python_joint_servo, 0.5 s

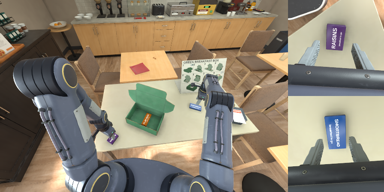R joints 4 72 -29 34 8 72 87, 667 -338 87, -1 0 -100, 98 -21 -1, 50. L joints -15 29 -38 137 -8 14 -32, 291 275 85, 0 0 -100, 37 93 0, 63. Torso joints 568. Base. Camera 52 11 779, 65 10 -75, 15 -99 0
right.servo_j([0.075, 1.250, -0.502, 0.601, 0.143, 1.255, 1.520])
right.gripper.move(0.050)
left.servo_j([-0.268, 0.501, -0.660, 2.387, -0.137, 0.237, -0.565])
left.gripper.move(0.063)
torso.move(0.568)
base.move(0.000, 0.000, 0.000)

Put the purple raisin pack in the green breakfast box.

right.servo_j([0.088, 1.275, -0.500, 0.554, 0.147, 1.264, 1.531])
